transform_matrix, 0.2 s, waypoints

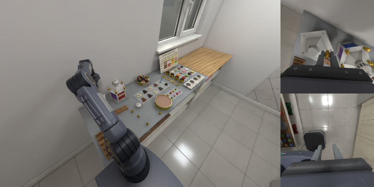R 301 -308 314, 0 0 -100, 0 -100 0, 35. L 154 772 234, 0 -1 -100, 95 32 -1, 18. Base. Head 47 46. Camera 25 61 796, 47 51 -72, 74 -68 0
right matrix: 1.000 0.001 -0.001 0.301 0.001 -1.000 -0.001 -0.308 -0.001 0.001 -1.000 0.314; gripper: 0.035
left matrix: -0.315 0.949 -0.004 0.154 0.949 0.315 -0.007 0.772 -0.005 -0.006 -1.000 0.234; gripper: 0.018
base: 0.000 0.000 0.000
head: 0.826 0.803

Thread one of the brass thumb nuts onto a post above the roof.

right matrix: 1.000 0.001 -0.002 0.301 0.001 -1.000 -0.001 -0.308 -0.002 0.001 -1.000 0.314
left matrix: -0.557 0.830 -0.010 0.117 0.830 0.557 -0.004 0.812 0.002 -0.010 -1.000 0.222; gripper: 0.015
head: 0.824 0.803
